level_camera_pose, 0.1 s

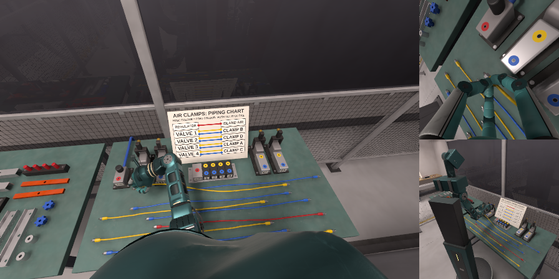R -334 736 318, -54 84 -7, 80 54 27, 0, tips 0 0 150, 10 6 152, -10 6 152. Base. Head -34 51. Camera 830, 0 78 63, 100 0 0
R417684330446584493580554527000t500500500i500500500m500500500 B500500500 E500500

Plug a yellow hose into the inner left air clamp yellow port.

R420680336468595500587530539023t500519486i472484478m528484479
